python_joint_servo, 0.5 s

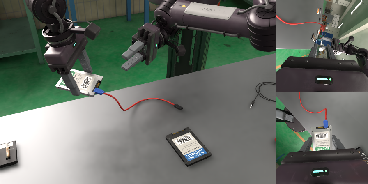R joints 118 14 -129 70 -66 48 -133, 565 -101 122, -16 16 -97, 98 16 -13, 69. L joints 76 16 -106 124 -65 -108 -97, 440 -37 119, 97 -23 -9, 12 12 99, 30. Torso joints 632. Camera 1036 267 560, -70 -32 -64, -41 91 0
right.servo_j([2.055, 0.248, -2.244, 1.228, -1.153, 0.840, -2.319])
right.gripper.move(0.069)
left.servo_j([1.325, 0.279, -1.851, 2.164, -1.126, -1.887, -1.695])
left.gripper.move(0.030)
torso.move(0.632)

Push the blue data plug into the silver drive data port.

right.servo_j([1.852, 0.176, -2.157, 0.917, -1.069, 0.688, -1.953])
right.gripper.move(0.060)
left.servo_j([1.276, 0.278, -1.834, 2.194, -1.101, -1.943, -1.754])
